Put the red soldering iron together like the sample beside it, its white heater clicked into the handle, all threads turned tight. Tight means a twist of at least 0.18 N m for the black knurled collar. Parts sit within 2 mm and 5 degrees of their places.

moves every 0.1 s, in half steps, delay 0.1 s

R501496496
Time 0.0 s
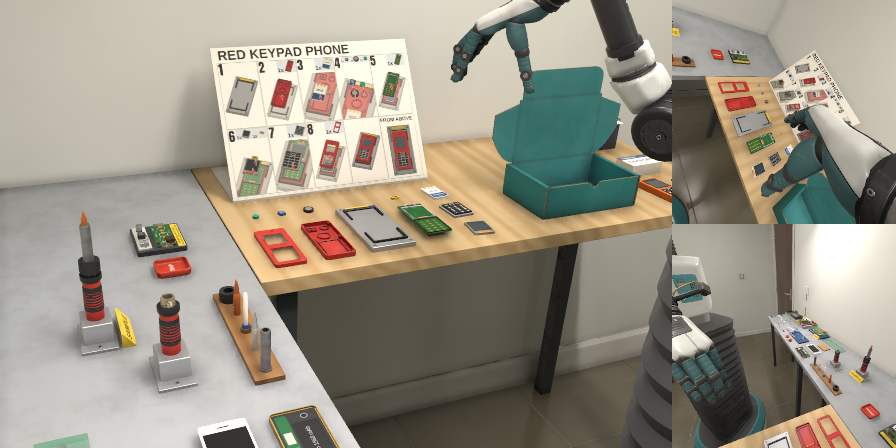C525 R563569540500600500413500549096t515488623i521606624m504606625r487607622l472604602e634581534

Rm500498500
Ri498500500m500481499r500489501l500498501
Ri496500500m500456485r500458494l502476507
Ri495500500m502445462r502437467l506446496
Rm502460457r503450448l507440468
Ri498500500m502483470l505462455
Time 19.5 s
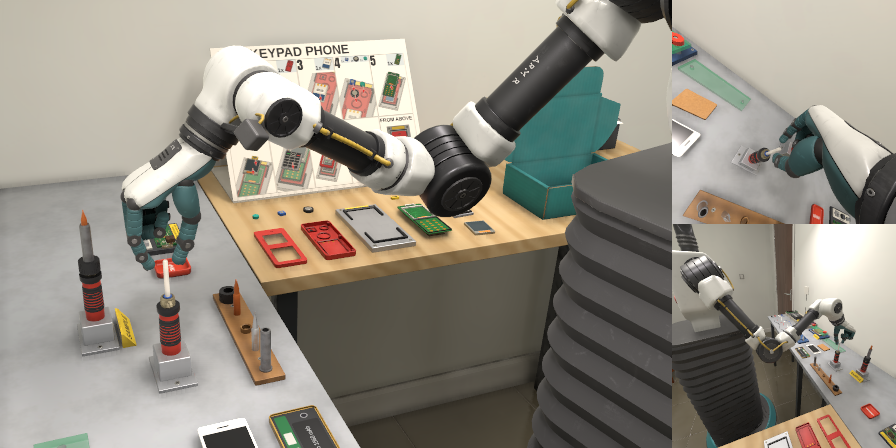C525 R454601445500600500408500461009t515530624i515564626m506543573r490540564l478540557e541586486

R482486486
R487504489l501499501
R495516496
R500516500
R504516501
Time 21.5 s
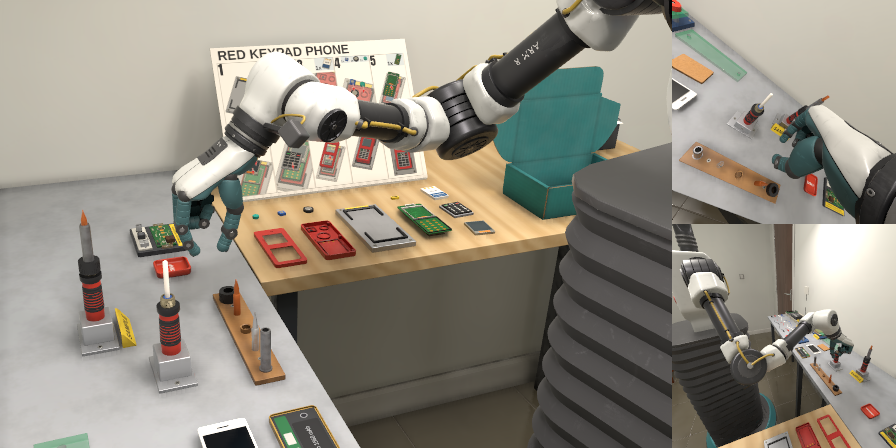C525 R464609468500600500408500461011t515528624i516565625m506544574r490540566l479539559e549579521

R531562552
R521562532
R509558511
R504554501
R501546496
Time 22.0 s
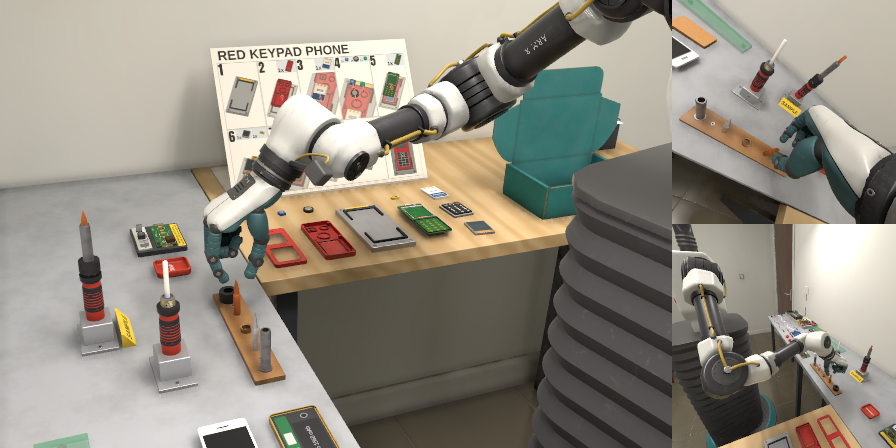C525 R470625478500600500408500461011t515528624i516565625m506544574r490540566l479539559e558572535

R501540498
R501522498
hold
hold
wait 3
R498498499
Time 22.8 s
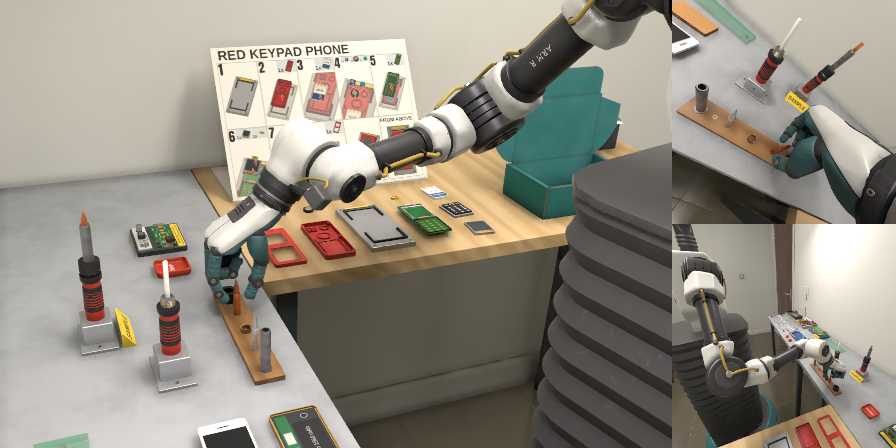C525 R470632477500600500408500461011t515528624i516565625m506544574r490540566l479539559e561579530

hold
hold
hold
Rt500504500i500497501
hold
Rt500504500i500496500
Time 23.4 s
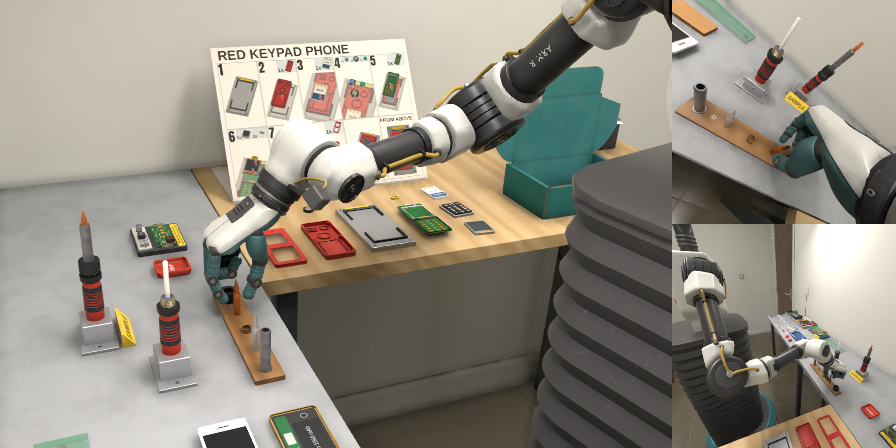C525 R470632478500600500408500461010t515529624i516565625m506544574r490540566l479539559e561579530

Rt500504500i500494500
Rt500504500i500494500
Rt500504500i501494500
Rt500504500i501493500
Rt500502499i500497499r500501499
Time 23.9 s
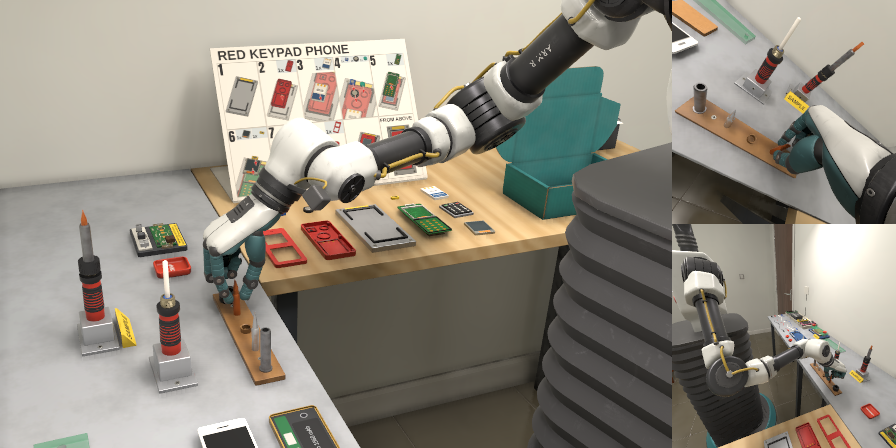C525 R470632478500600500408500461000t515535625i516557626m506544574r490540566l479539559e561579530

R501494498m500500498l500500499
R501478498r500501498
R499456496m500500498l500500498
R493434481
R486422466
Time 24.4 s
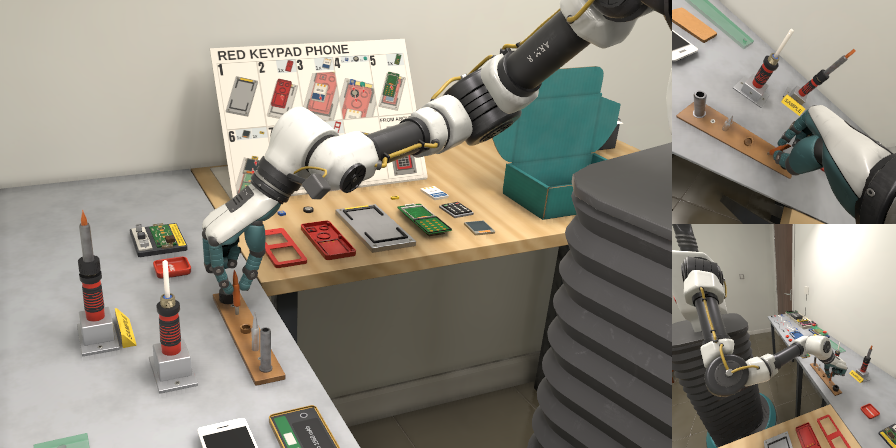C525 R470628477500600500408500461001t515535624i516557626m506544572r490541564l478539558e559577532

R477414448
R472414438
R469412433
R468412431500500500500
R469414433
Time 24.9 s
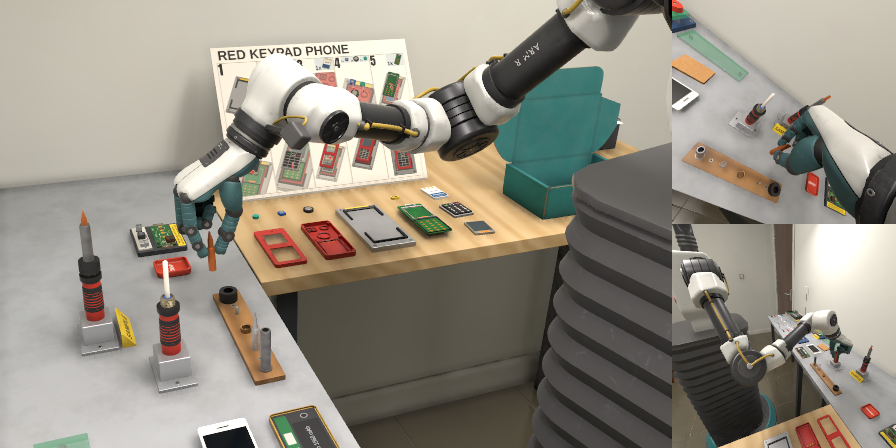C525 R463605464500600500408500461001t515535624i516557626m506544572r490541564l478539557e549580521

R471418434
R470438436
R472462438
R478492451
R488508467
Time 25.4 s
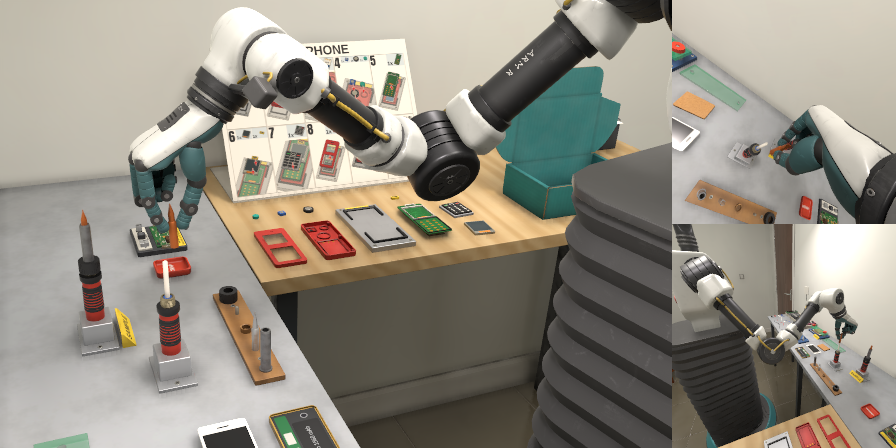C525 R455591448501600500408500461001t515535624i516557626m506544572r490541564l478539557e538583492

R497512484
R501502496
hold
R502496501
hold
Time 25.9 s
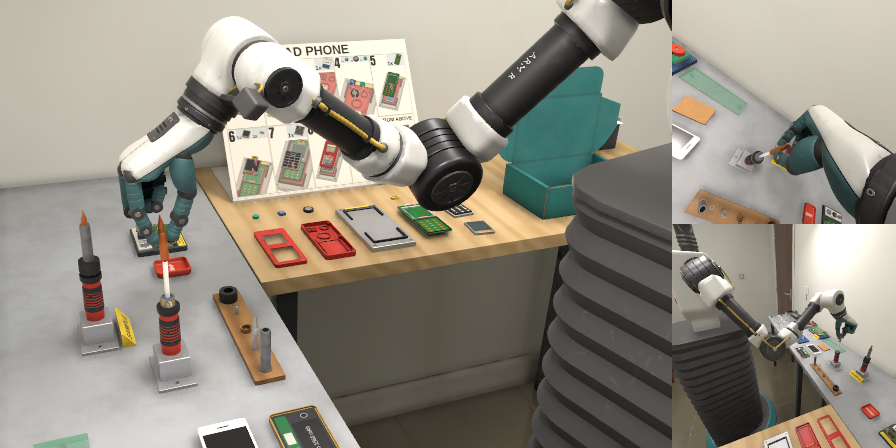C525 R454593445500600500408500461001t515535624i516557626m506544572r490541564l478539557e538584485

R503502499
R503510499
R504518499
R504522501
R504522501
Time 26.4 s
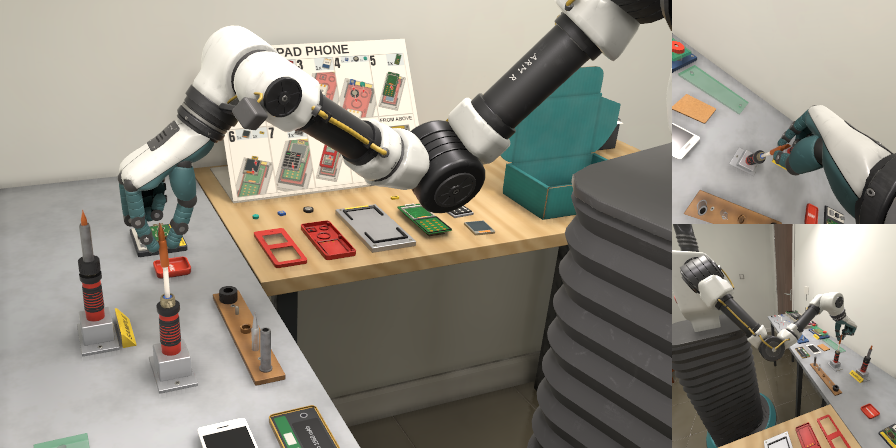C525 R453595445500600500408500461001t515535624i516557626m506544572r490541564l478539557e539585485

R502522501
R503514499
hold
R503498499
hold
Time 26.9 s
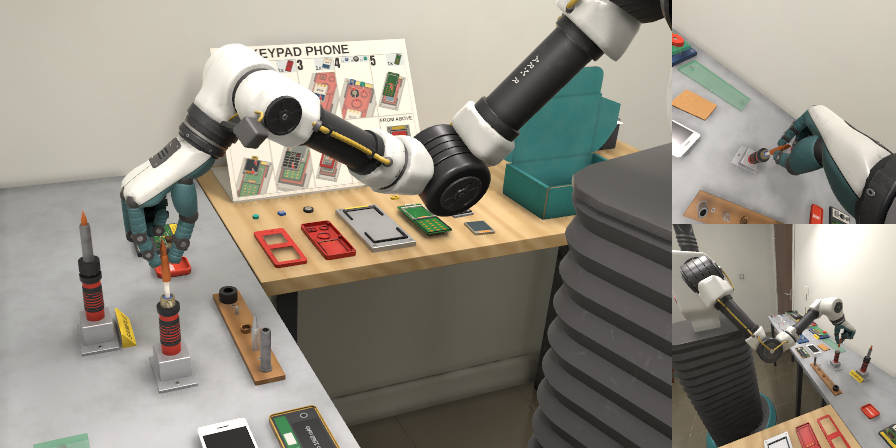C525 R454600445500600500408500461001t515535624i516557626m506544572r490541564l478539557e541586486

hold
hold
hold
R504496499
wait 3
Rt501501500i500499500
Rt500499500i500499500
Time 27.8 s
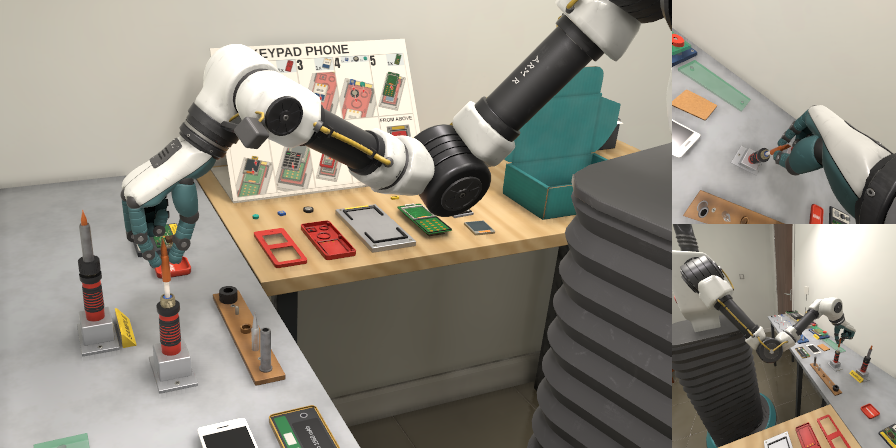C525 R454600445500600500408500461001t515535624i516557626m506544572r490541564l478539557e541586486

Rt500498500i500502500
Rt500496500i500504500
Rt500491500i499512499m500500501r500500501l500500501
Rt500494500i499510500
Ri499506500m500500502r500500502l500500502
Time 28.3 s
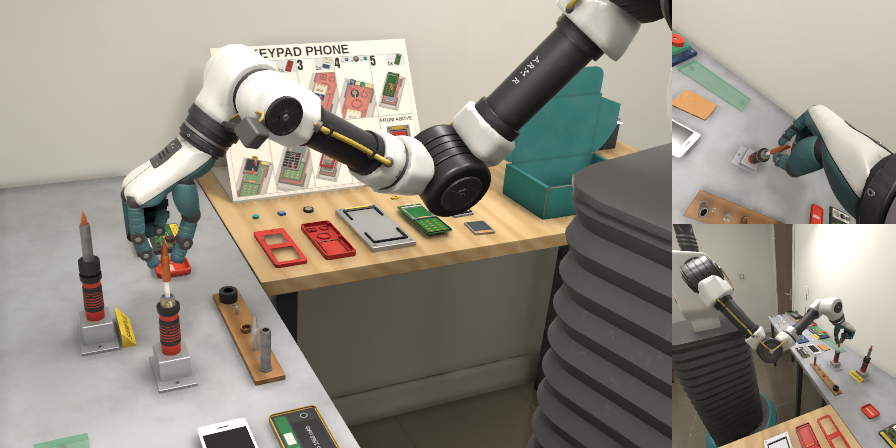C525 R454600445500600500408500461008t515530624i516561626m506544572r490541564l478539557e541586486

hold
R502484501l501500501
R502466501
R506446500
R513434498
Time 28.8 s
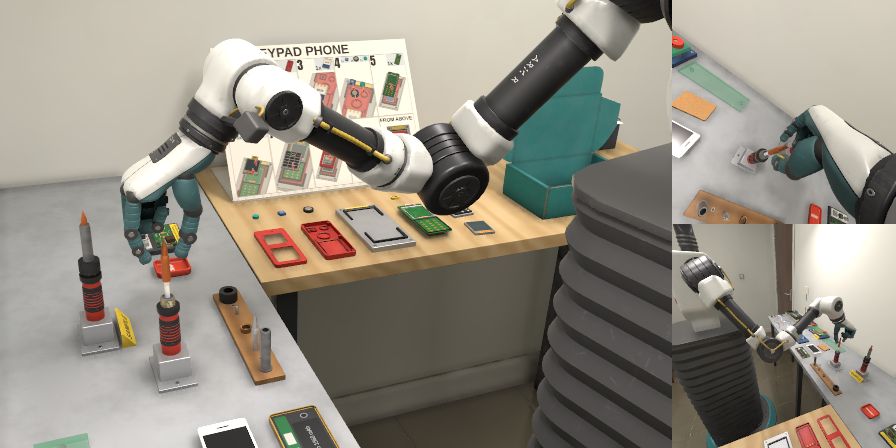C525 R454598445500600500408500461015t515526624i515568626m506544574r490541566l479539559e540585486

R536450499
R567484501
R584528502
R579560502
R569580501
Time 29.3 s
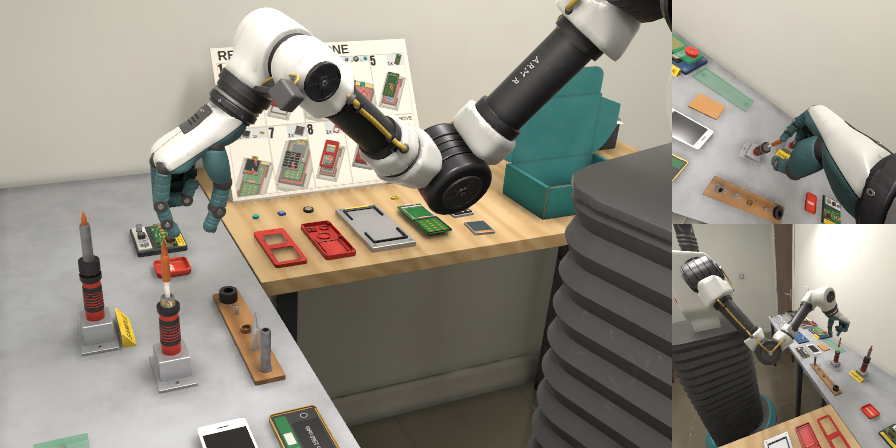C525 R465591445500600500408500462015t515526624i515568626m506544574r490541566l479539559e543588489

R565586500
R561584499
R555582499
R540574500
R523564501
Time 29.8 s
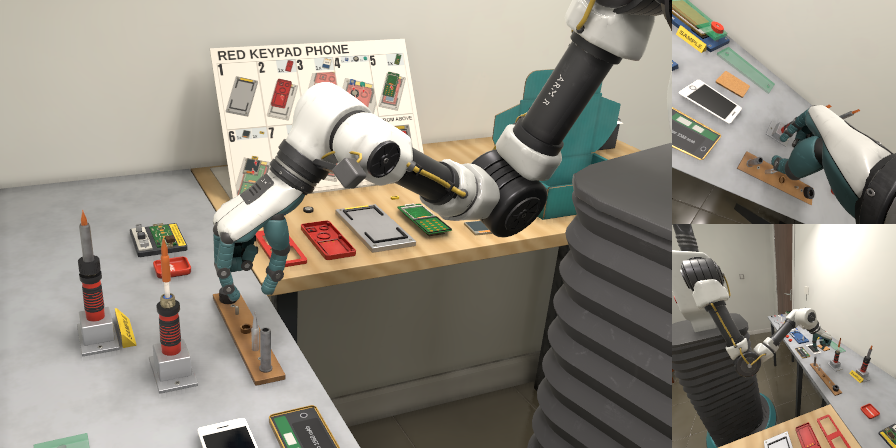C525 R480613446500600500408500461015t515526624i515568626m506544574r490541566l479539559e564598494

R511554499
R503544499
R501528498
R501514498
hold
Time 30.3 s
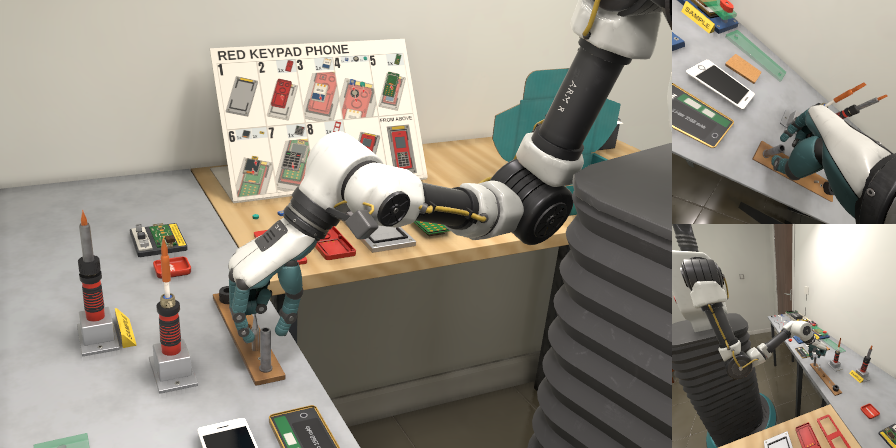C525 R483626446500600500408500461015t515526624i515568626m506544574r490541566l479539559e572600494

hold
hold
Rt500505500i500494500
hold
Rt500505500i501493500
Rt500504500i501493500
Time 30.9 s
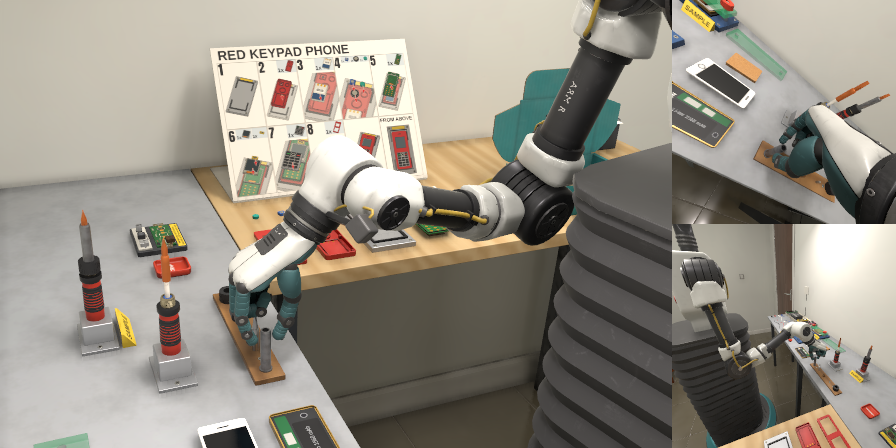C525 R483627446500600500408500461009t515530624i515563626m506544574r490541566l479539559e572600493

Rt500504500i501493500
Rt500504500i501493500
Rt500503499i500496498
Rt501505498i501494497m500500498r500500497l500500498
R503488499m500500497
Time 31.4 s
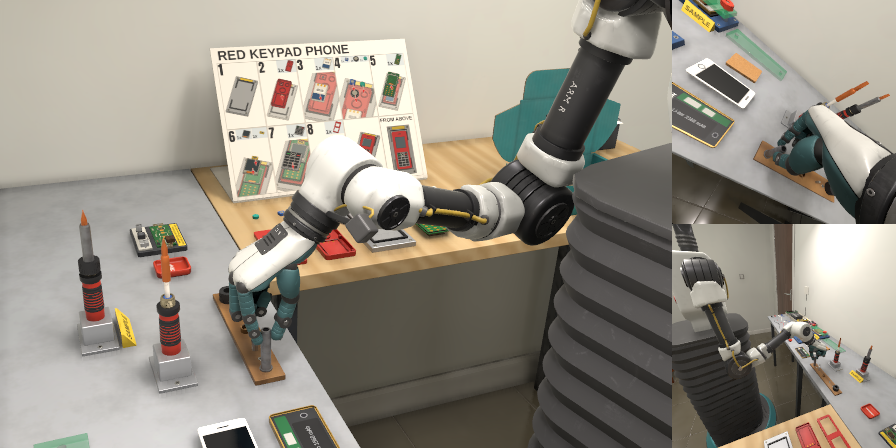C525 R483627446500600500408500461003t515532625i516557626m506544574r490541566l479539559e572600493

R503472499t501508498i501493498m500500497r500500497l500500497
R496450499m500500497r500500497
R488432498m500500497l500501498
R476420496i501492498m500500497r500501497l500501498
R465416497m500500497
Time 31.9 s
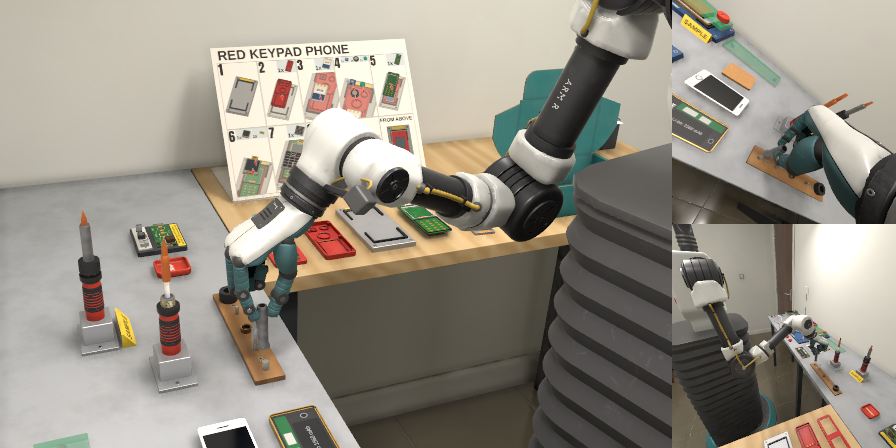C525 R482617446500600500408500461002t515533624i516557626m506544569r490541561l478540555e568599494

R457410497l500500499
R454410498
R457410497
R457410497
R455408496
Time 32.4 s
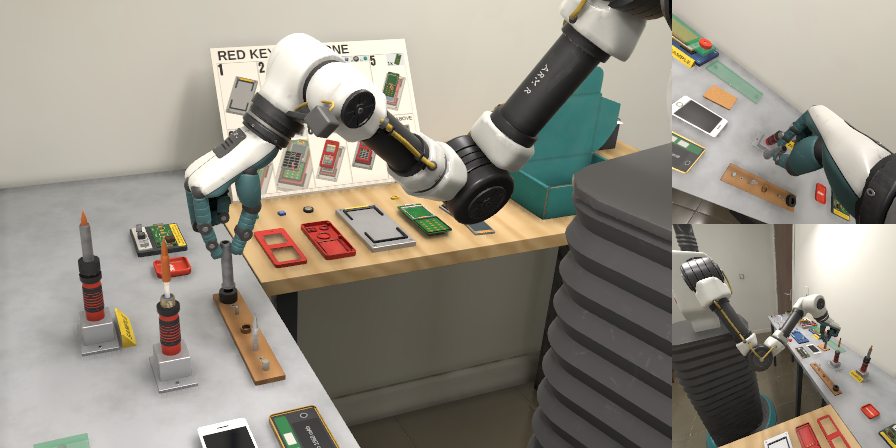C525 R472597446500600500408500461002t515533624i516556626m507544567r490542560l478540554e550592492

R454412498
R453428497
R448454498
R453484497
R465504499
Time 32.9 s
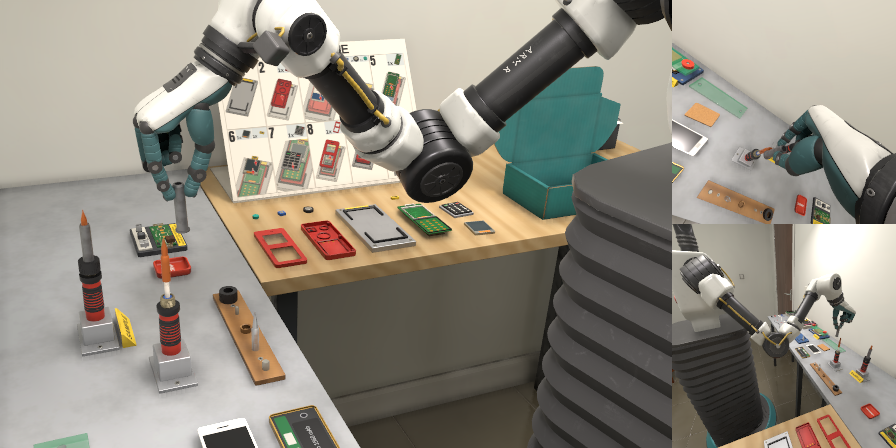C525 R459579445501600500408500461002t515533624i516556626m507544567r490542560l478540554e534581485

R482512498
R496506501
R503500499
hold
hold
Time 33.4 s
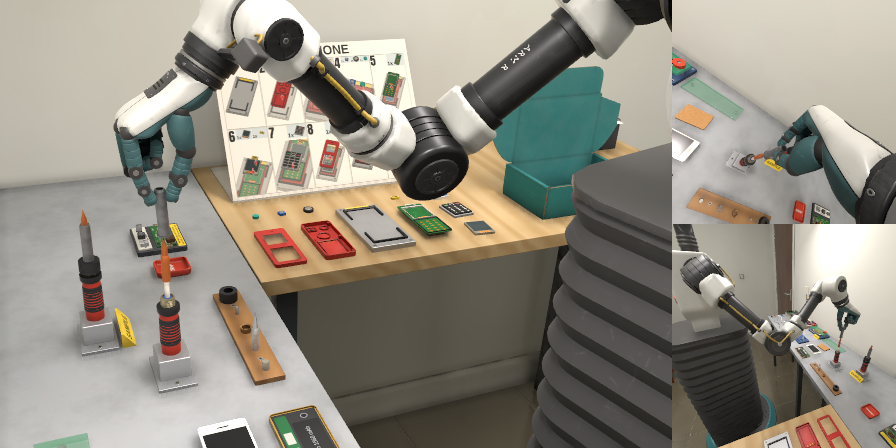C525 R454581445500600500408500461002t515533624i516556626m507544567r490542560l478540554e533580484

R501502496
R502510494
R501522496
R503530499
R504538499
